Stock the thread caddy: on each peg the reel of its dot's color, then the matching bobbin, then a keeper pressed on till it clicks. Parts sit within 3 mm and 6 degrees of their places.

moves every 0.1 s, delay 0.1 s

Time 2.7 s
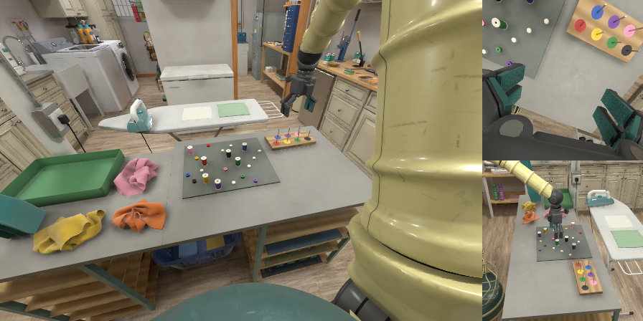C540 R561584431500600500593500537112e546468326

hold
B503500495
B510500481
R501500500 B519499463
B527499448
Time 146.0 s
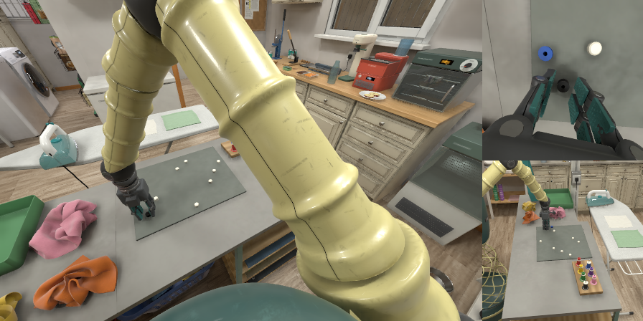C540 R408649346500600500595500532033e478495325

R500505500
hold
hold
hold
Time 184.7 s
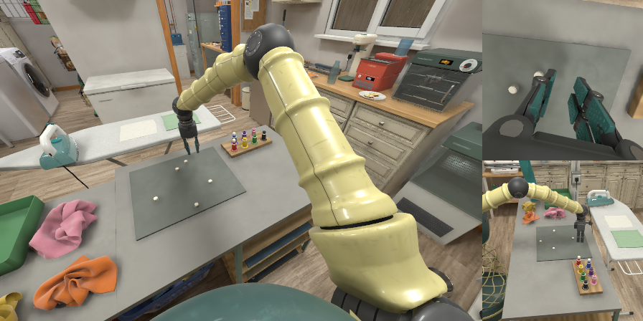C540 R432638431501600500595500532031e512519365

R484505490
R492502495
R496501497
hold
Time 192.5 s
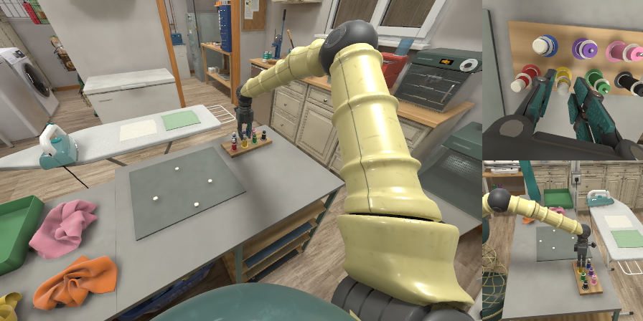C540 R504628459500600500595500532031e563515368

R481475470
R475490460500500500500
R473505456
R472514454e490485491
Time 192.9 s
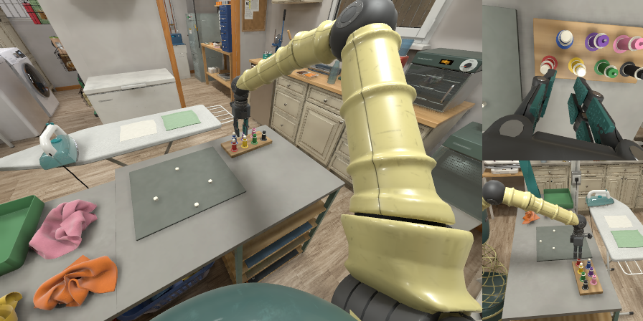C540 R496621446500600500595500532031e561504362

R472515455e489487492
R472515454e485488492
R472514454e482488492
R472515454
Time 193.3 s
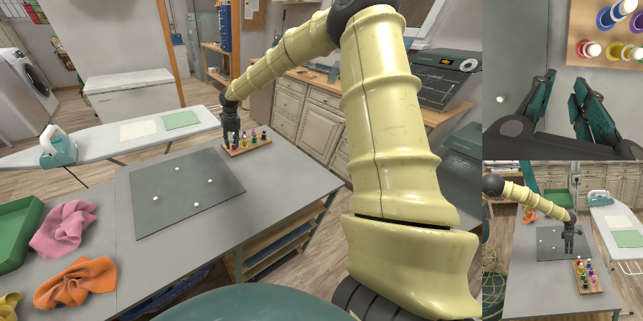C540 R484628426500600500595500532031e554499358

R472516455
R471516454
R472515455e475492492
R474514456e476493493
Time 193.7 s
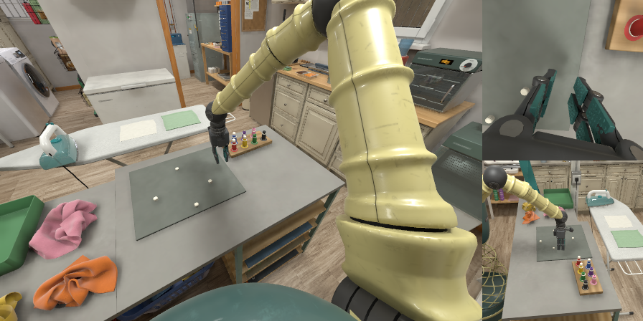C540 R472635406500600500595499532031e542494354

R477512462
R482509472
R489506482
R495503491
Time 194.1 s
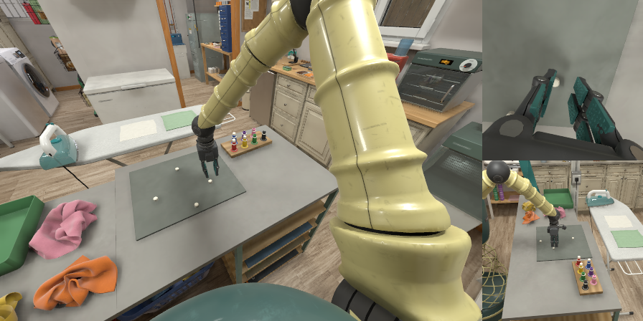C540 R464640392501600500595499532031e533492352

R498501495
hold
R499500499
hold
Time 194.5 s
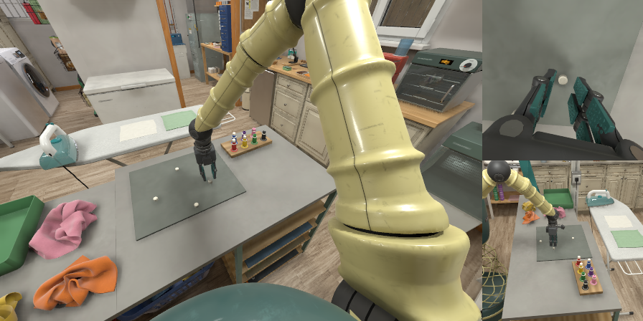C540 R463640390500600500595500532031e533492351

hold
hold
hold
R500511500
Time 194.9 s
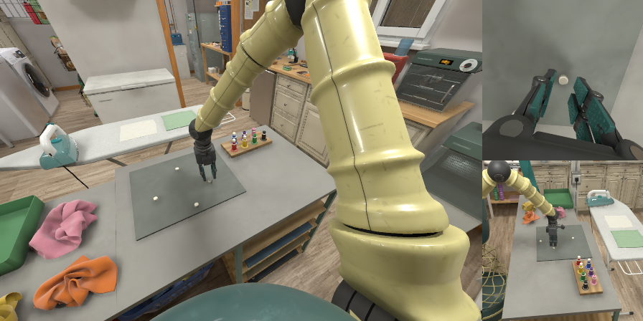C540 R463640390500600500595500532031e533492351

R501521500
R501522501
R500516501
R500510499
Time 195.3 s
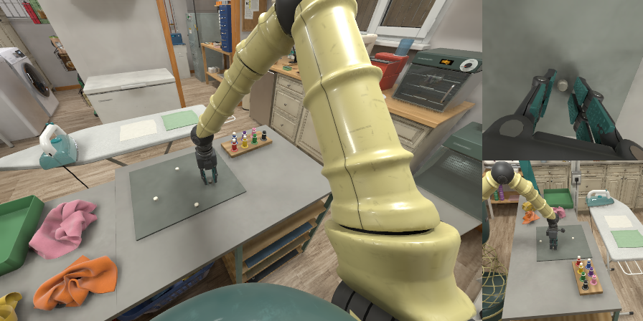C540 R463648390500600500595500532031e529496354

R500505499
hold
R500500500
Re504501502
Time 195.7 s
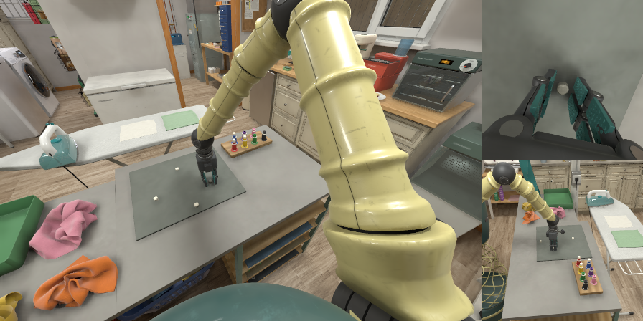C540 R463650390500600500595500532031e528497355

hold
hold
R499500499500499500469
hold
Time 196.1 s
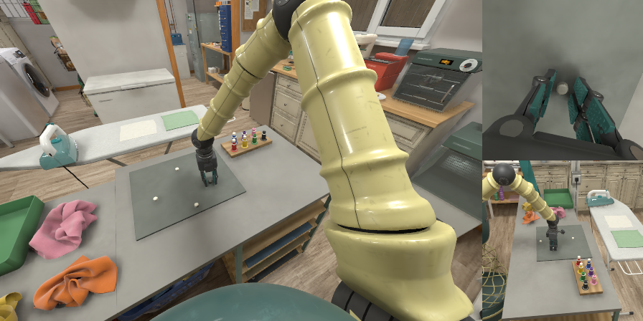C540 R463650390500600500595500532031e529497355

R500500500
hold
hold
hold
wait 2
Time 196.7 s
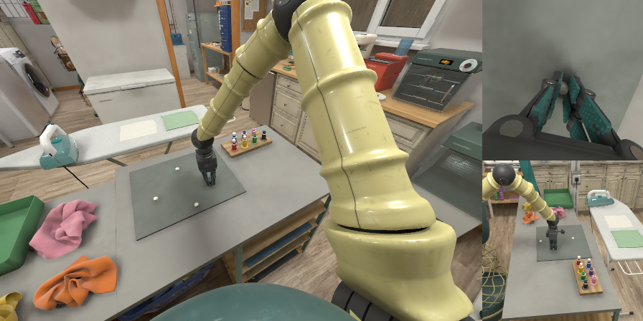C540 R463650390500600500595500532013e529497355

R500500500
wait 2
R502489504
R506478511
R512471523
R518472535
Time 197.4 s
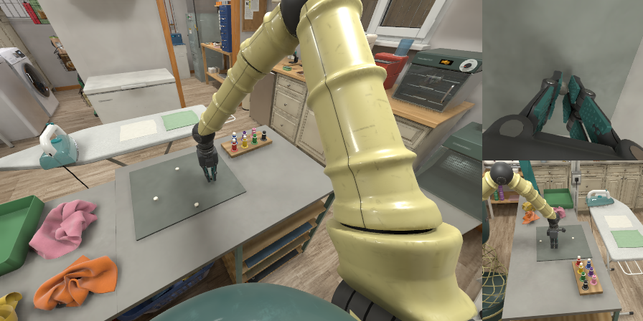C540 R466642396500600500595500533013e535495355

R520474543e533504506
R521475546e531506507
R522476545e526507506
R522477544e522507505
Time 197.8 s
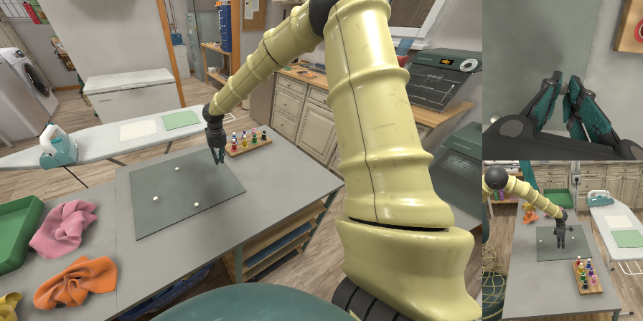C540 R475631415500600499595500533013e548497357

R522478546e519509506
R522481547e516511508
R523486548e512514510
R524489549e510517512
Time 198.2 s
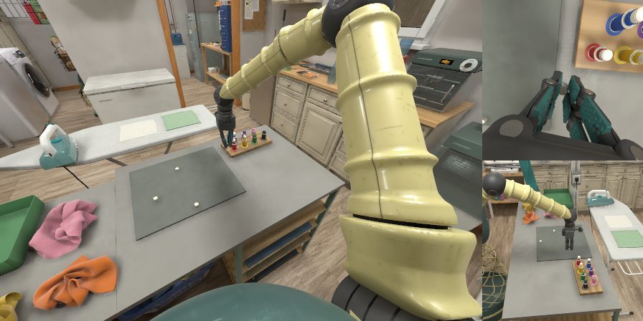C540 R484623435500600499594500533013e556502361

R524493549e507520513
R524497549e504523514
R523499550e501526515
R523500549e499528516
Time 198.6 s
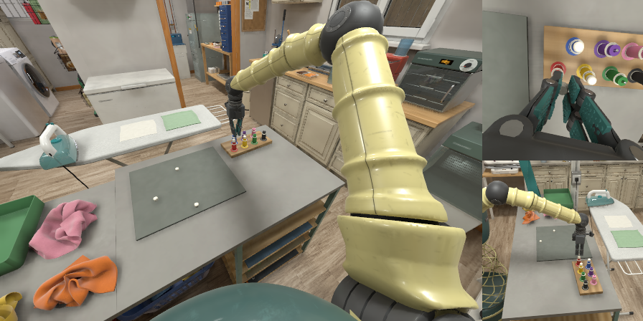C540 R495621457500600499594501533013e558513367

R522500547501501500500e497528515
R520500543e495527514
R514500531
R508500518
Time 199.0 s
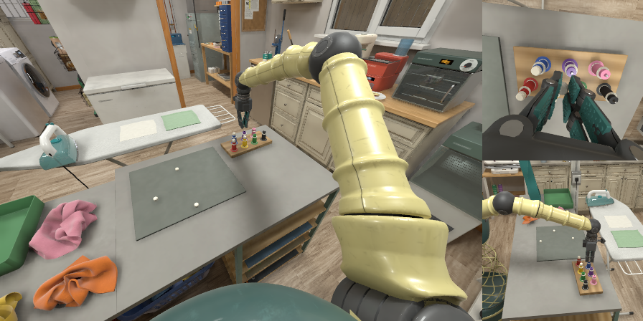C540 R503621474499600499595501532013e556525373

R504499509
R502498505
R500500502
hold
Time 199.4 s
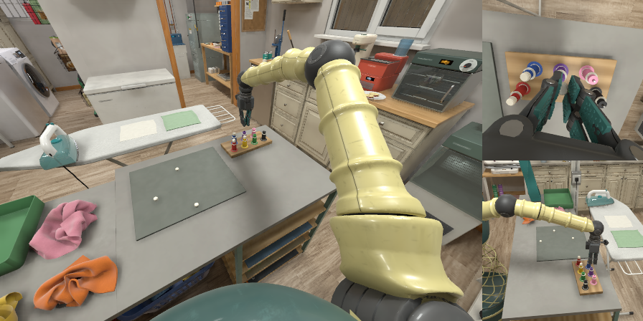C540 R505621478500600500595500532013e556526374

hold
hold
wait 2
R498508498
R497516497
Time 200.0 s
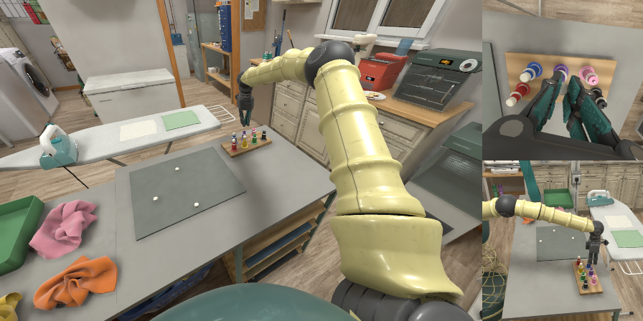C540 R505622477500600500595500532013e555527374

R498519497
R499515499
R500509500
R500507500
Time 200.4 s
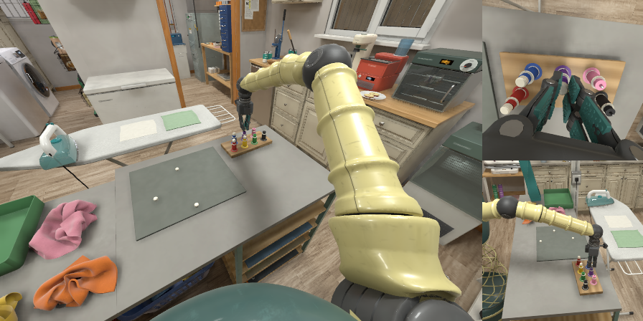C540 R504629477500600500595500532013e555529376

R500507499
R500507499
R500505500
R500504500
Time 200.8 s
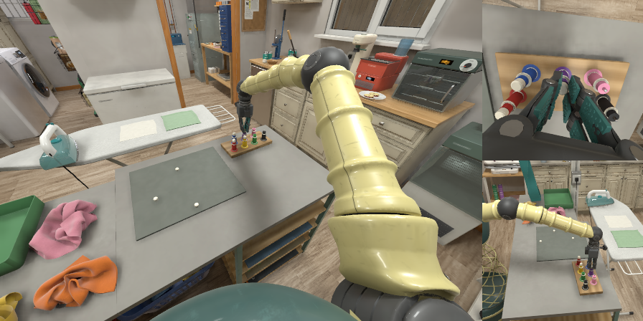C540 R504632477500600500595500532013e554530376

hold
hold
hold
R500502500500500500518
R500501500
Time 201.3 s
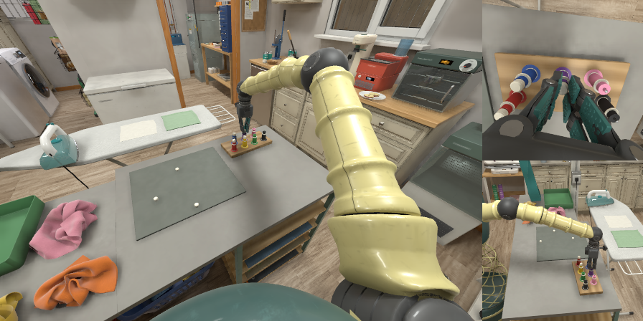C540 R504632477500600500595500532013e554530376

hold
hold
hold
hold
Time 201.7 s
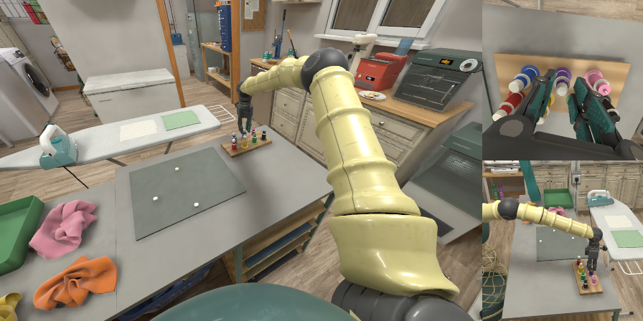C540 R504632477500600500595500532031e554530376

R499487499
R497474497e503488495
R485467488e499481492
R472473478e493477490
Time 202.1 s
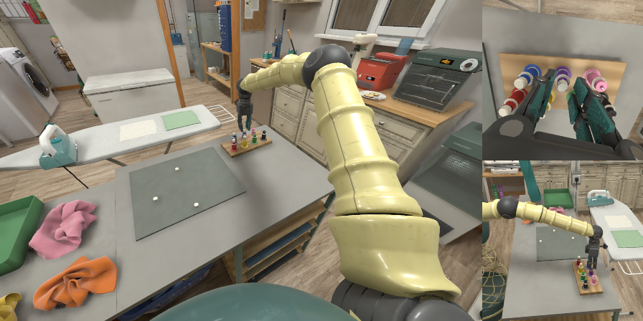C540 R503625476500600500595500532031e555526374

R460487471e487478490
R456502468e483484493
R455511466e480488494
R455512467e478491495
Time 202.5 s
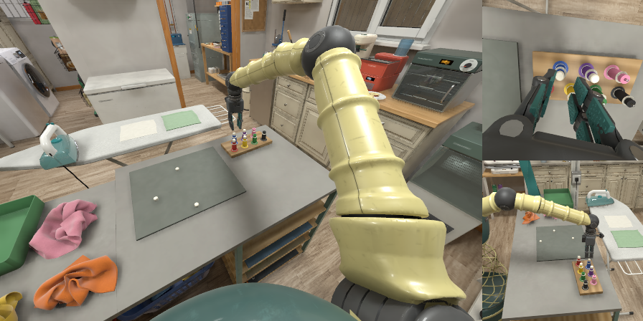C540 R487622464500600500595500532031e548518370

R455512466e477492495
R455510466e476493495
R455511467e475494495
R456511467e473495495
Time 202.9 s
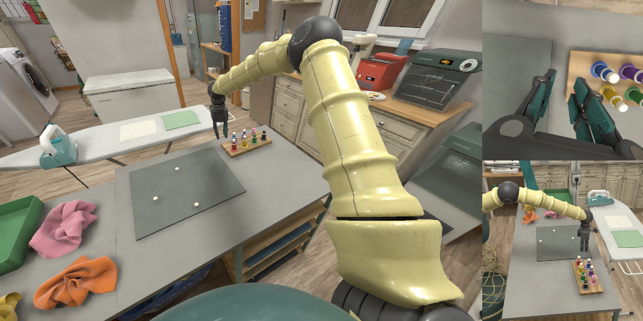C540 R467627449500600500595500532031e537514368

R456512467e472496494
R455512466e470498493
R455511466e470499493
R456511467e469500493
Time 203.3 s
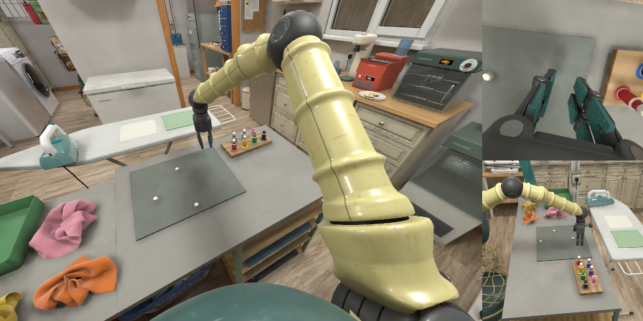C540 R448632434500600500595500532031e524513365

R456511467e468501492
R456512467e468502492
R457511468e469503491
R461510471e471503491
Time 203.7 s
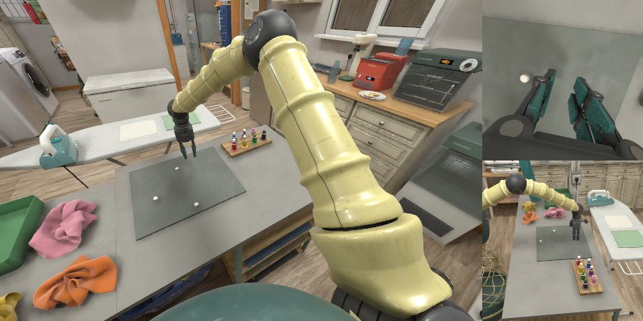C540 R429637420500600500595500532031e510514361

R472507478e479503493
R483504487e487502496
R492503493e494502499
R496501497
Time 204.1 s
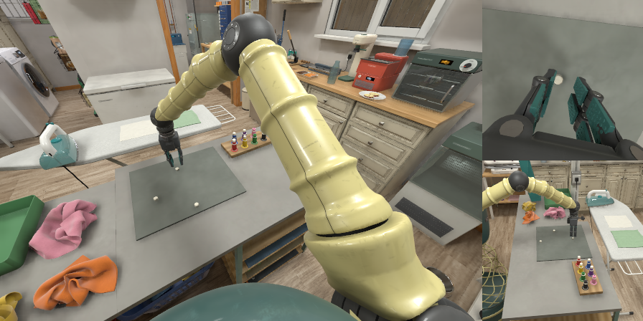C540 R419640412500600500595500532031e503515359

R498500498
hold
hold
hold
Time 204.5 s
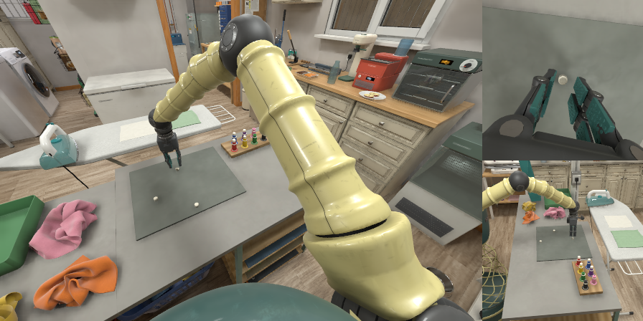C540 R418640411500600500595500532031e503515359

R500511500
R500521500
R500523500
R500517501
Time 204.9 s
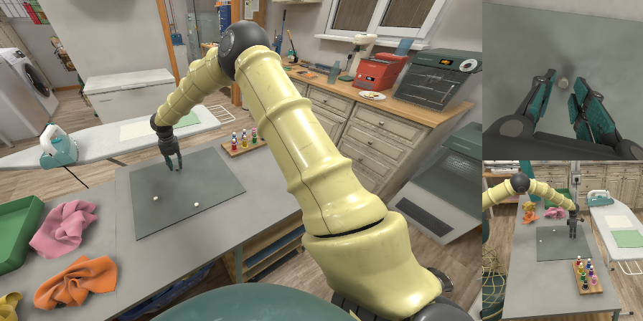C540 R418647411500600500595500532031e501518360

R500510500
R500505499
hold
hold
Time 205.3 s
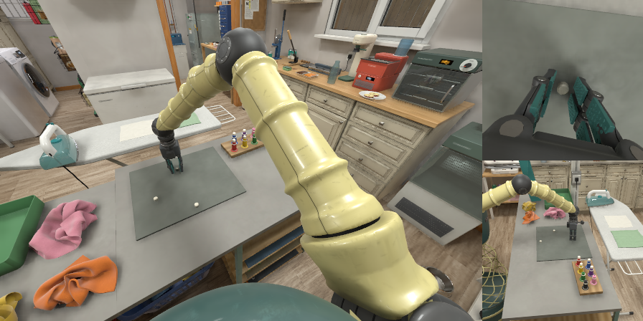C540 R418650411500600500595500532031e500520361

hold
hold
R500500500500500500469
hold
hold
R500499500
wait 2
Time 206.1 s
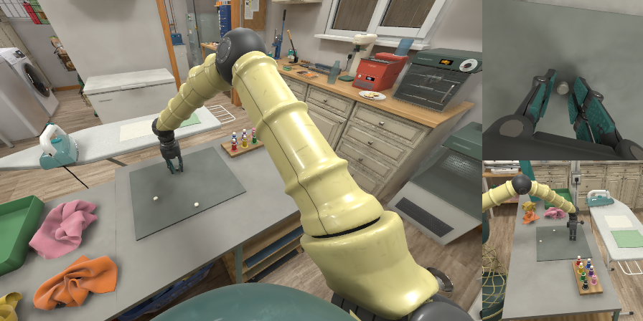C540 R418650411500600500595500532017e500520361

hold
hold
hold
hold
R504490502
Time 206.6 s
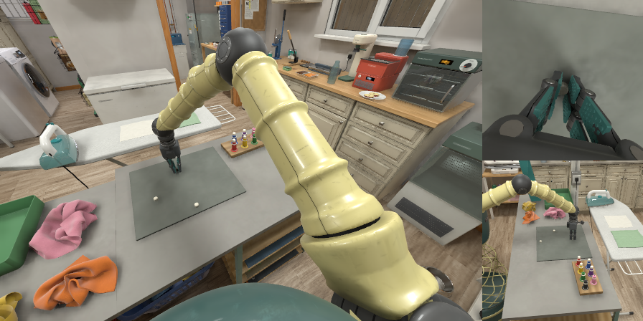C540 R418650411500600500595500532014e500520361

R511480506
R524476513e525487503
R537480520e533489507
R544483525e538489507
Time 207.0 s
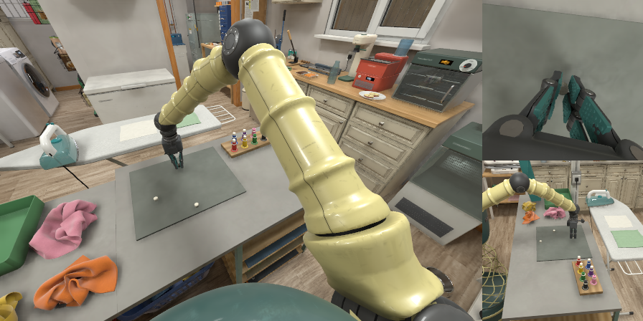C540 R425642416500600500595500532013e510514362

R545486525e536492507
R545486525e535493506
R545486525e534494505
R545487525e534495504
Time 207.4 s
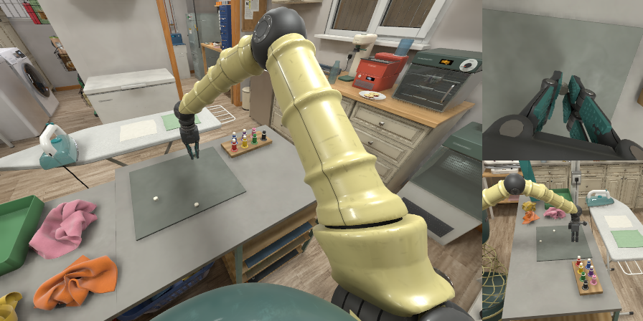C540 R444636426499600500595501532013e525511364

R546487525e534497504
R545486525e533497503
R545486525e531498502
R545486525e531499502
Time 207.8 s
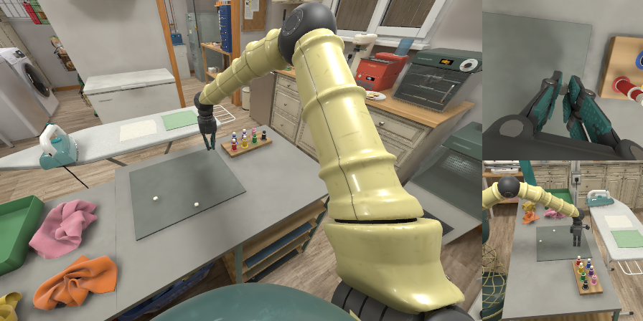C540 R464630437499600500595501532013e540510366

R545487525e530501502
R546487526e529502502
R546488525e528503501
R545489525e527504502
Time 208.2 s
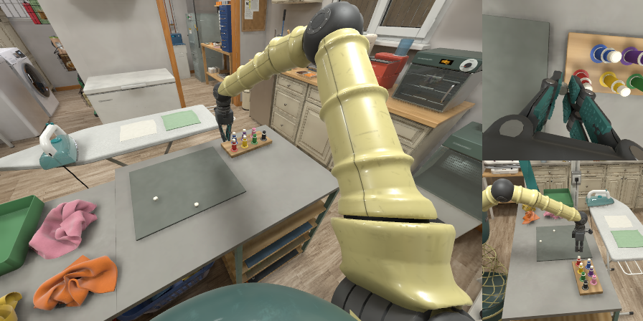C540 R484625449499600500595501532013e553511366

R545491526e525506502
R546494526e524509503
R546497525e523511503
R543498524e520511504
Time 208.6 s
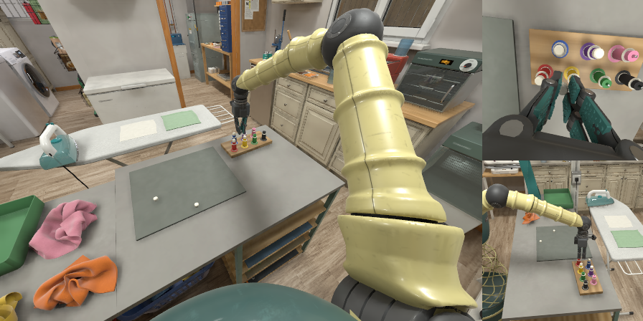C540 R503621460499600500595501532013e564514368

R539499521e516511504
R527500515e511508503
R516500509e506505502
R508498505e502502501
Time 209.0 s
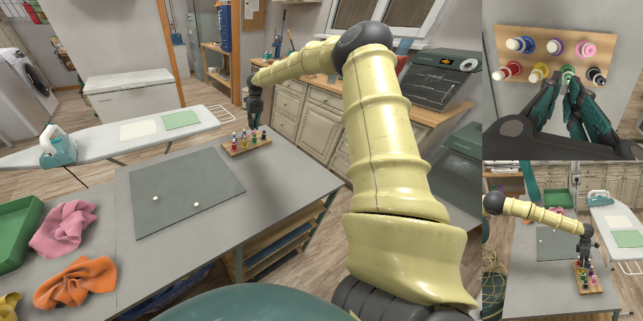C540 R518621468499600500595501532013e570518369

R504499501e501501500
R501499500
hold
hold
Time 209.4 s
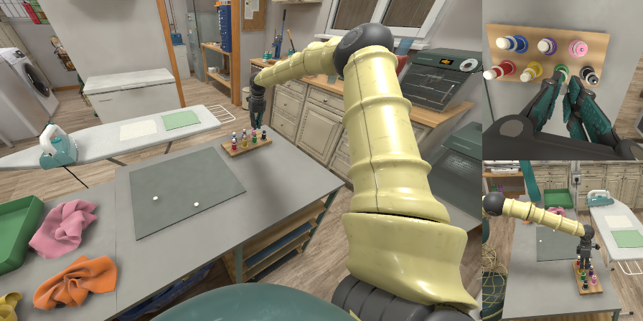C540 R520621469500600500595500532013e570518369

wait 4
R499499499
hold
hold
hold
R499508499
R498516498
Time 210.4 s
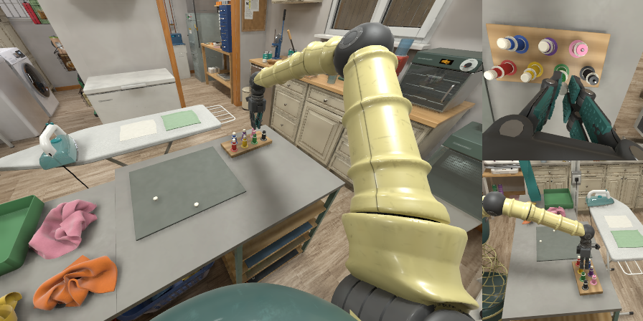C540 R519622469500600500595500532013e570519369

R498518498
R499514499
R500510499
R500508499
